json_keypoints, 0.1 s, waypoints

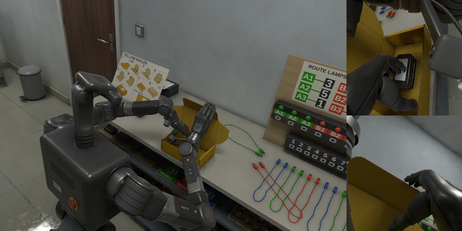R 636 -70 1092, 98 19 -8, 8 1 100, 96, tips 15 -12 123, 21 106 124, 4 106 125, -13 106 121, -28 104 102. L 542 10 918, -7 10 -99, -61 78 12, 71, tips 15 -4 124, 21 -89 125, 4 -90 125, -13 -90 122, -28 -92 108. Base. Camera -350 -652 1805, 66 52 -54, 66 -75 7
{"right": {"points": [518.5, -91.7, 1101.6, 631.2, -70.2, 1033.8, 640.8, -68.8, 1149.4], "thumb": [14.6, -12.0, 123.0], "index": [21.4, 105.6, 124.3], "middle": [3.7, 105.8, 125.4], "ring": [-12.9, 106.4, 121.2], "little": [-28.0, 104.4, 102.2]}, "left": {"points": [550.9, -1.6, 1037.3, 514.7, 45.6, 923.6, 570.2, -25.6, 912.8], "thumb": [15.0, -3.9, 124.2], "index": [21.4, -89.2, 125.2], "middle": [4.0, -90.4, 125.0], "ring": [-13.0, -89.9, 121.5], "little": [-27.5, -92.0, 108.2]}, "base": [0.0, 0.0, 0.000]}

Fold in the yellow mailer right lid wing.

{"right": {"points": [512.6, -93.1, 1091.2, 625.4, -71.0, 1023.7, 634.7, -69.7, 1139.3], "thumb": [14.7, -12.2, 123.4], "index": [21.4, 105.8, 124.2], "middle": [3.7, 106.0, 125.3], "ring": [-12.9, 106.6, 121.1], "little": [-27.7, 104.1, 102.5]}, "left": {"points": [551.2, -2.2, 1030.3, 512.7, 47.1, 917.9, 569.6, -25.0, 905.0], "thumb": [14.8, -4.1, 124.2], "index": [21.5, -88.9, 125.2], "middle": [4.3, -93.3, 126.2], "ring": [-13.0, -89.2, 121.7]}, "base": [0.3, -0.6, 0.001]}
